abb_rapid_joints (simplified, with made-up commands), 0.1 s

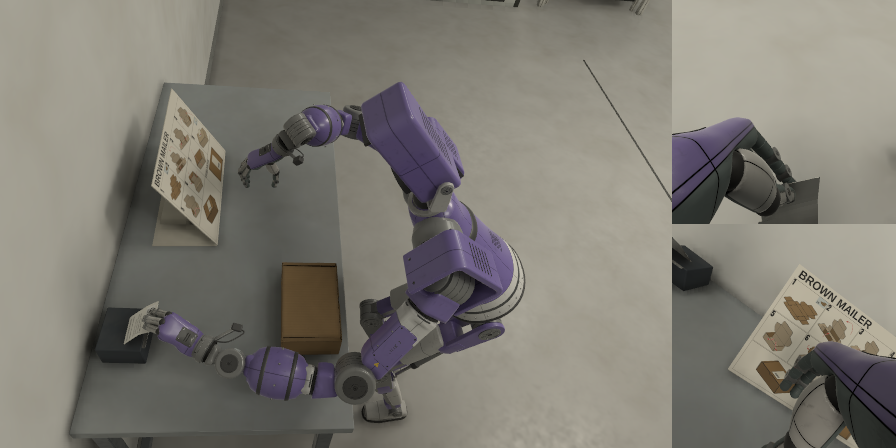R joints 78 60 -34 124 54 -91 46, 504 -249 963, 0 0 -100, 100 0 0, 62, tips 15 8 125, 21 85 125, 4 85 125, -13 86 122. L joints 67 28 -28 68 -26 15 80, 741 174 932, 74 -52 -43, -50 1 -87, 0, tips 15 -43 123, 21 -52 125, 1 -52 124, -12 -45 120. Torso joints 374. Base. Camera 456 792 2054, -12 -63 -77, -99 5 11
T_ROB_R: MoveAbsJ [77.8,59.9,-33.5,124.4,54.0,-90.6,45.9], v10, fine, tool0;
T_ROB_R: g_MoveTo 62.0;
T_ROB_R: Set_thumb [15.3,8.3,124.6];
T_ROB_R: Set_index [21.1,85.4,125.0];
T_ROB_R: Set_middle [3.9,85.2,125.4];
T_ROB_R: Set_ring [-12.6,86.0,121.5];
T_ROB_L: MoveAbsJ [67.3,28.4,-27.6,68.0,-25.8,15.1,80.1], v10, fine, tool0;
T_ROB_L: g_MoveTo 0.0;
T_ROB_L: Set_thumb [14.7,-43.0,123.3];
T_ROB_L: Set_index [21.0,-51.9,125.4];
T_ROB_L: Set_middle [1.1,-51.9,124.3];
T_ROB_L: Set_ring [-11.8,-45.3,119.7];
Set_torso [373.7];
Set_base [0.0,0.0,0.0];

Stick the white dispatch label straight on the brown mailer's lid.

T_ROB_R: g_MoveTo 61.9;
T_ROB_R: Set_thumb [15.4,8.1,124.6];
T_ROB_R: Set_index [21.0,85.5,125.0];
T_ROB_R: Set_middle [3.9,85.4,125.4];
T_ROB_R: Set_ring [-12.6,85.7,121.6];
T_ROB_L: MoveAbsJ [66.7,29.2,-26.0,72.3,-25.4,14.1,79.4], v200, fine, tool0;
T_ROB_L: Set_thumb [21.3,-79.8,101.3];
T_ROB_L: Set_index [18.7,-26.8,111.3];
T_ROB_L: Set_middle [4.4,-40.4,117.6];
T_ROB_L: Set_ring [-11.6,-44.4,119.3];
